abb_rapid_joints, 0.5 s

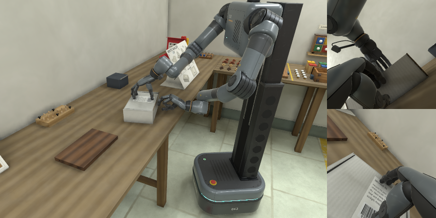R joints 40 11 -60 76 2 -77 80, 604 37 870, 3 -1 -100, 98 -20 3, 89, tips 16 -2 125, 28 99 125, 6 108 123, -17 94 121. L joints 27 38 -86 97 106 73 -59, 500 56 820, 84 -16 -52, -51 11 -85, 24, tips 17 -27 123, 25 -67 125, 6 -67 124, -13 -40 67. Torso joints 738. Base. Camera 597 1164 1395, -8 -88 -47, -100 9 2
T_ROB_R: MoveAbsJ [39.7,10.8,-60.1,76.2,1.6,-77.2,79.5], vmax, fine, tool0;
T_ROB_R: g_MoveTo 88.9;
T_ROB_R: Set_thumb [16.4,-2.1,124.6];
T_ROB_R: Set_index [28.3,98.5,124.8];
T_ROB_R: Set_middle [5.6,108.1,123.5];
T_ROB_R: Set_ring [-16.9,94.4,120.8];
T_ROB_L: MoveAbsJ [26.6,37.9,-86.1,96.7,106.1,73.1,-59.2], vmax, fine, tool0;
T_ROB_L: g_MoveTo 23.6;
T_ROB_L: Set_thumb [17.1,-26.8,123.1];
T_ROB_L: Set_index [25.3,-67.0,124.5];
T_ROB_L: Set_middle [5.6,-66.8,124.4];
T_ROB_L: Set_ring [-13.1,-40.1,66.7];
Set_torso [737.9];
Set_base [0.0,0.0,0.0];

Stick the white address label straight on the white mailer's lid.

T_ROB_R: MoveAbsJ [39.2,10.5,-61.0,75.0,0.8,-76.3,80.4], vmax, fine, tool0;
T_ROB_R: g_MoveTo 66.1;
T_ROB_R: Set_thumb [17.1,3.4,124.8];
T_ROB_R: Set_index [27.8,92.8,125.0];
T_ROB_R: Set_middle [5.6,100.0,124.5];
T_ROB_R: Set_ring [-17.0,94.4,120.9];
T_ROB_L: MoveAbsJ [26.8,37.8,-86.0,96.4,106.3,72.8,-59.1], vmax, fine, tool0;
T_ROB_L: g_MoveTo 24.1;
T_ROB_L: Set_thumb [17.0,-26.9,123.1];
T_ROB_L: Set_index [25.2,-67.4,124.5];
T_ROB_L: Set_middle [5.6,-67.3,124.4];
T_ROB_L: Set_ring [-13.2,-40.0,66.8];
